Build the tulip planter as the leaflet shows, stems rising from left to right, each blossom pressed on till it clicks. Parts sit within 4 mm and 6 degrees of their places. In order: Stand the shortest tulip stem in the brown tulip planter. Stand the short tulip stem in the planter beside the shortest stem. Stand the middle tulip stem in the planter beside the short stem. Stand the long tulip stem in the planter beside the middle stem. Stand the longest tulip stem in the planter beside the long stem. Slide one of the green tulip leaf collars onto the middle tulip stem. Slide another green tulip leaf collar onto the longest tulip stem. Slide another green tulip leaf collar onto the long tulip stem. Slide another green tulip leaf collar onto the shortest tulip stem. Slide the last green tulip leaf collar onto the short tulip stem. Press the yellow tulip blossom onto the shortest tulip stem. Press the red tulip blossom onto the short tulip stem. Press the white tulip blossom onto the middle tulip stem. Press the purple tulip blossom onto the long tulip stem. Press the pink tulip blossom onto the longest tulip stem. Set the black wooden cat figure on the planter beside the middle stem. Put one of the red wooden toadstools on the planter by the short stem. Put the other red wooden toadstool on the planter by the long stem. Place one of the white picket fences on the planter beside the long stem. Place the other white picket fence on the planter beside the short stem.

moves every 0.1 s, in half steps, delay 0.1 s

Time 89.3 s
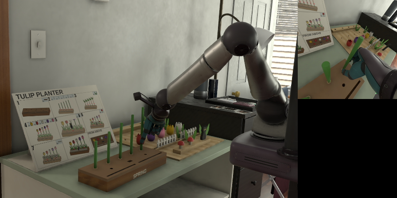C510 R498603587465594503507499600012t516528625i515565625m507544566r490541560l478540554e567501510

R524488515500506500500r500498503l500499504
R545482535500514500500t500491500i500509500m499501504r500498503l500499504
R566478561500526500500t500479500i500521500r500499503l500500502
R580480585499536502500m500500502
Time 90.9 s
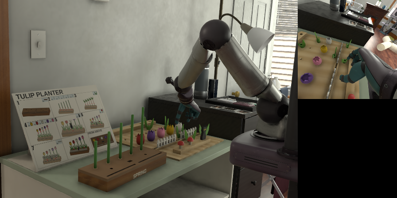C510 R545595645477593527577500564041t515508625i515585625m506543574r490540566l478539560e550500541

R591504610502530501500e476512610
R591506610500526500500e481514614
R589508609500524500500e488516619
R586514604500522500500
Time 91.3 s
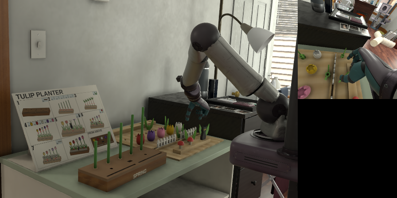C510 R560596664482593531587500550041t515508625i515585625m506543574r490540566l478539560e547502560

R575518590502520501500
R557522567500514500500
R533522539
R516522516500504500500
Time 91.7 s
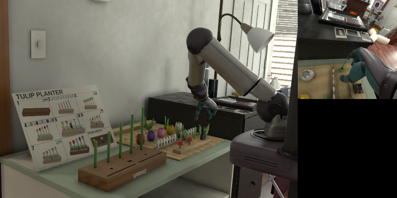C510 R572599679486594532591500541041t515508625i515585625m506543574r490540566l478539560e546506575

R505516504
R503510499
hold
hold
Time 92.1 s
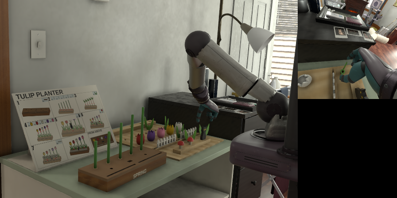C510 R573602680486593533592500540041t515508625i515585625m506543574r490540566l478539560e545507576

hold
R500500500
R502502501
R502516501
R503536499
R503552499
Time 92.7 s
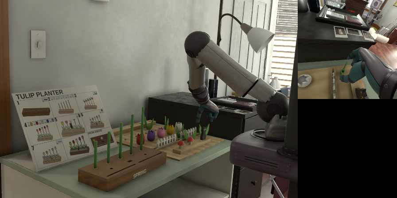C510 R573603680486593533592500540041t515508625i515585625m506543574r490540566l478539560e544509577

R503558499
R503544499
hold
hold
